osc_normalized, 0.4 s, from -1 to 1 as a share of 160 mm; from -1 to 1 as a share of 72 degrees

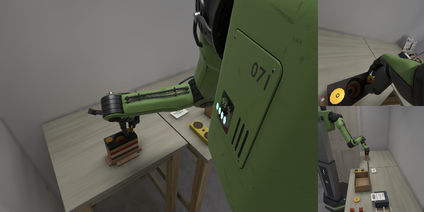R 296 -430 128, 1 0 -100, -36 -93 -1, 34, tips 15 23 124, 24 72 125, 7 72 125, -10 41 60. Base. Camera 212 136 686, -5 -78 -62, -100 8 -2

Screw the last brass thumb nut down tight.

[-0.002, 0.011, -0.003, -0.003, -0.005, 0.501, 0.26, 0.000, 0.000, 0.000, 0.000, 0.000, 0.000, 0.000, 0.000, 0.000, 0.000, 0.000, 0.016, 0.000, 0.000, 0.000]
